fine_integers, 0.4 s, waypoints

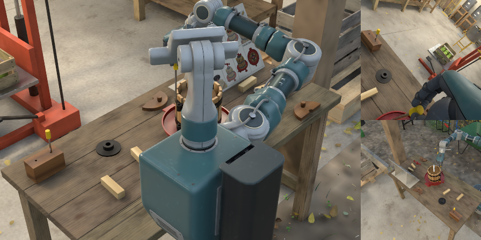R 543 -410 369, -1 1 -100, 94 34 0, 8, tips 15 33 124, 24 54 125, 6 58 125, -10 43 57, -21 41 52. Base. Camera -553 643 1258, 57 -56 -59, -70 -71 0
54271,-40999,36936,-17993,-25599,-72,827,1499,3268,12431,2384,5418,12514,618,5772,12473,-1007,4256,5745,-2142,4146,5227,0,0,0

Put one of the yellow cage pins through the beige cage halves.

54195,-42317,35397,-18003,-25602,-65,0,1499,3938,12282,2352,5292,12473,600,5347,12274,-1015,4260,5739,-2168,4146,5180,3,-9,-1
